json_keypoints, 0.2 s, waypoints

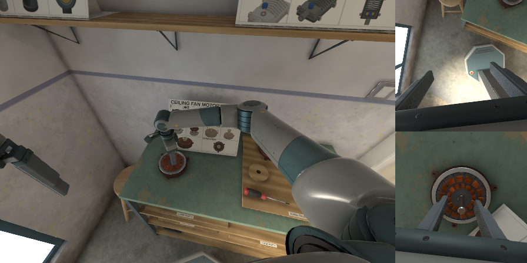R 620 -29 934, 0 0 -100, 99 14 0, 60. L 356 285 1277, 0 0 -100, 0 -100 0, 128. Base. Camera 134 -22 1593, 68 -21 -70, -29 -96 0
{"right": {"points": [619.9, -28.8, 1054.1, 580.6, -34.9, 934.0, 659.8, -23.6, 934.2]}, "left": {"points": [356.4, 284.6, 1396.5, 356.2, 210.6, 1276.6, 356.3, 358.6, 1276.5]}, "base": [0.0, 0.0, 0.000]}

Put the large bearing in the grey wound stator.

{"right": {"points": [613.8, -48.2, 1074.1, 574.7, -54.0, 953.9, 653.9, -42.7, 954.2]}, "left": {"points": [356.1, 284.2, 1396.8, 356.1, 210.4, 1276.7, 356.1, 358.4, 1276.9]}, "base": [0.0, 0.1, 0.001]}
